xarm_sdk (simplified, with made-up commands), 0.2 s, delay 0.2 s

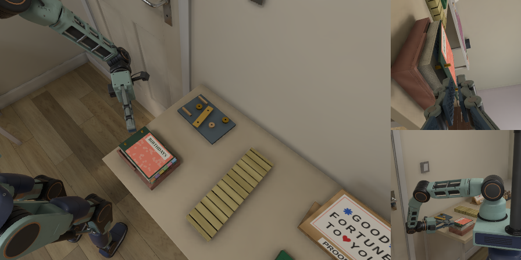R 337 -266 85, -80 -59 -12, -7 -10 99, 8. Base. Camera 56 -579 676, 49 17 -86, 35 -94 2
arm.set_servo_cartesian([336.6, -266.4, 84.6, 96.8, 2.2, -53.0])
arm.set_gripper_position(49)
base.move(0.0, 0.0, 0.0)

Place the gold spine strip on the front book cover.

arm.set_servo_cartesian([351.6, -268.7, 121.1, 105.1, -11.1, -56.3])
arm.set_gripper_position(55)
base.move(-0.1, -0.1, 0.0)
